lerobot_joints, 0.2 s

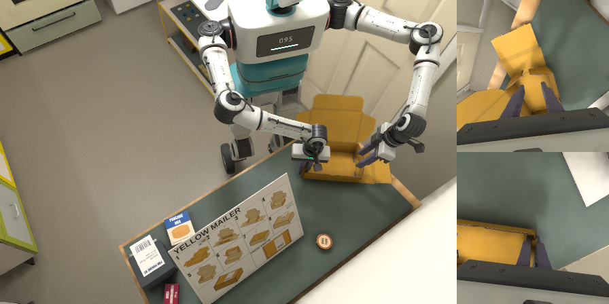R joints 89 5 -107 75 94 -73 -91, 481 9 831, 0 0 -100, -34 -94 0, 9. L joints 103 37 -118 76 -59 73 88, 519 210 905, -13 -22 -97, 85 -53 1, 45. Torso joints 361. Base. Camera 944 -375 1961, -48 9 -87, 24 97 -3
{"right_j1.pos": 89.3, "right_j2.pos": 5.5, "right_j3.pos": -107.4, "right_j4.pos": 75.3, "right_j5.pos": 93.6, "right_j6.pos": -73.1, "right_j7.pos": -90.9, "right_grip.pos": 7, "left_j1.pos": 103.3, "left_j2.pos": 37.0, "left_j3.pos": -118.4, "left_j4.pos": 76.2, "left_j5.pos": -58.7, "left_j6.pos": 72.9, "left_j7.pos": 87.5, "left_grip.pos": 35, "t1.pos": 360.9, "forward.pos": 0.0, "left.pos": 0.0, "turn_left.pos": 0.0}

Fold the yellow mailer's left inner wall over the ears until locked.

{"right_j1.pos": 89.1, "right_j2.pos": 5.6, "right_j3.pos": -107.3, "right_j4.pos": 75.4, "right_j5.pos": 93.6, "right_j6.pos": -72.7, "right_j7.pos": -91.0, "right_grip.pos": 3, "left_j1.pos": 101.9, "left_j2.pos": 35.8, "left_j3.pos": -114.0, "left_j4.pos": 77.4, "left_j5.pos": -60.3, "left_j6.pos": 75.1, "left_j7.pos": 67.5, "left_grip.pos": 12, "t1.pos": 360.8, "forward.pos": 0.0, "left.pos": 0.1, "turn_left.pos": 0.0}
